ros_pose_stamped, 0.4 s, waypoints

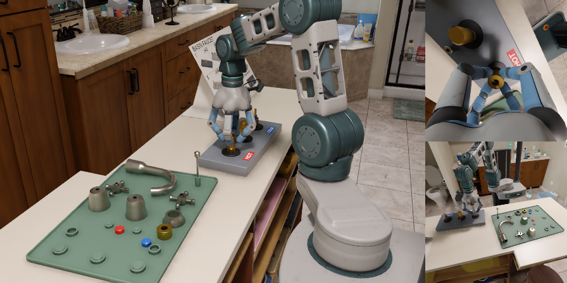R 410 -352 81, 0 0 -100, -12 99 0, 26, tips 0 -23 156, 23 0 156, 0 22 155, -23 0 156. Base. Camera 83 696 589, 31 -85 -43, -94 -34 -1
pose: {position: {x: 0.4104, y: -0.3519, z: 0.0811}, orientation: {x: -0.060, y: 0.998, z: 0.000, w: 0.001}}
gripper: {position: 0.0262}
thumb: {thumb_x: 0.0000, thumb_y: -0.0230, thumb_z: 0.1560}
index: {index_x: 0.0225, index_y: 0.0000, index_z: 0.1558}
middle: {middle_x: 0.0000, middle_y: 0.0222, middle_z: 0.1555}
ring: {ring_x: -0.0227, ring_y: 0.0000, ring_z: 0.1559}
base: {forward: 0.0000, left: 0.0000, turn_left: 0.000}

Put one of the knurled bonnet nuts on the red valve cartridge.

pose: {position: {x: 0.4116, y: -0.3516, z: 0.0730}, orientation: {x: -0.059, y: 0.998, z: 0.000, w: -0.001}}
gripper: {position: 0.0114}
thumb: {thumb_x: 0.0000, thumb_y: -0.0092, thumb_z: 0.1493}
index: {index_x: 0.0016, index_y: -0.0010, index_z: 0.1455}
middle: {middle_x: -0.0030, middle_y: 0.0012, middle_z: 0.1449}
ring: {ring_x: -0.0018, ring_y: 0.0000, ring_z: 0.1450}
